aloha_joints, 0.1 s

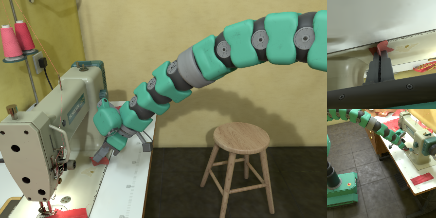R joints -1 23 14 13 35 9 -65, 851 -162 778, 66 11 -74, -16 99 0, 2. Torso joints 243. Camera 513 447 1250, 20 -88 -44, -98 -20 -4
[-0.011, 0.404, 0.242, 0.225, 0.607, 0.154, -1.133, 0.02, 0.243]

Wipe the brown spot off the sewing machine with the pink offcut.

[-0.010, 0.405, 0.236, 0.224, 0.602, 0.154, -1.119, 0.00, 0.243]
